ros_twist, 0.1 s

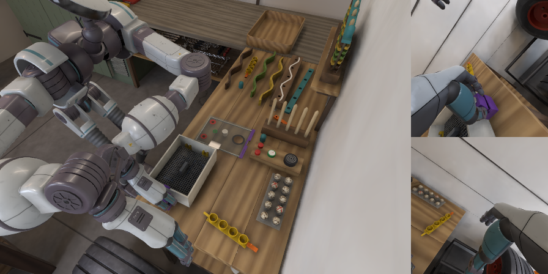R 750 -484 284, -1 0 -100, 100 0 -1, 119, tips 21 -14 152, 30 130 154, 6 130 155. L 609 -329 67, 4 27 -96, -99 12 -1, 34, tips 22 -31 153, 34 -84 154, 9 -87 154. Base. Camera 930 -586 880, -29 56 -78, 90 44 -2

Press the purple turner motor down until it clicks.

right_twist: {linear: {x: 0.000, y: 0.000, z: 0.000}, angular: {x: 0.00, y: 0.00, z: 0.00}}
right_gripper: {position: 0.119}
right_thumb: {thumb_x: 0.000, thumb_y: 0.000, thumb_z: 0.000}
right_index: {index_x: 0.000, index_y: 0.000, index_z: 0.000}
right_middle: {middle_x: 0.000, middle_y: 0.000, middle_z: 0.000}
left_twist: {linear: {x: 0.014, y: -0.007, z: 0.001}, angular: {x: 0.00, y: 0.00, z: 0.00}}
left_gripper: {position: 0.019}
left_thumb: {thumb_x: 0.000, thumb_y: 0.000, thumb_z: 0.000}
left_index: {index_x: 0.000, index_y: 0.000, index_z: 0.000}
left_middle: {middle_x: 0.000, middle_y: 0.000, middle_z: 0.000}
cmd_vel: {linear: {x: 0.000, y: 0.000}, angular: {z: 0.00}}
